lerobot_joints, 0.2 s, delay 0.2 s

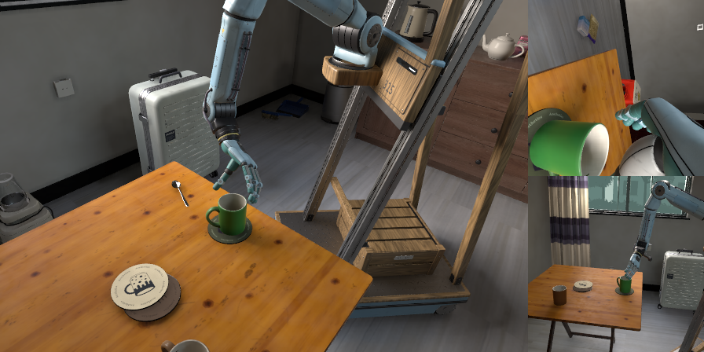R joints -34 59 -9 112 -88 -58 -41, 614 311 758, 31 54 -78, -87 50 0, 96, tips 15 -10 123, 21 104 125, 4 104 125, -13 105 121, -28 103 103. Torso joints 647. Camera 649 1048 1338, -12 -81 -58, -99 11 6
{"j1.pos": -33.6, "j2.pos": 59.0, "j3.pos": -9.1, "j4.pos": 112.0, "j5.pos": -87.9, "j6.pos": -58.3, "j7.pos": -41.0, "grip.pos": 100, "thumb_x.pos": 14.9, "thumb_y.pos": -10.2, "thumb_z.pos": 123.5, "index_x.pos": 21.4, "index_y.pos": 104.2, "index_z.pos": 124.8, "middle_x.pos": 4.1, "middle_y.pos": 104.2, "middle_z.pos": 125.3, "ring_x.pos": -12.9, "ring_y.pos": 105.3, "ring_z.pos": 121.5, "little_x.pos": -27.9, "little_y.pos": 102.9, "little_z.pos": 102.6, "t1.pos": 647.0}

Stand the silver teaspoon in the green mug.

{"j1.pos": -33.9, "j2.pos": 53.1, "j3.pos": -9.9, "j4.pos": 115.3, "j5.pos": -90.5, "j6.pos": -58.5, "j7.pos": -37.9, "grip.pos": 100, "thumb_x.pos": 14.8, "thumb_y.pos": -10.1, "thumb_z.pos": 123.5, "index_x.pos": 21.2, "index_y.pos": 103.8, "index_z.pos": 125.4, "middle_x.pos": 4.3, "middle_y.pos": 103.9, "middle_z.pos": 125.3, "ring_x.pos": -12.8, "ring_y.pos": 105.4, "ring_z.pos": 121.5, "little_x.pos": -27.9, "little_y.pos": 103.0, "little_z.pos": 102.6, "t1.pos": 647.0}
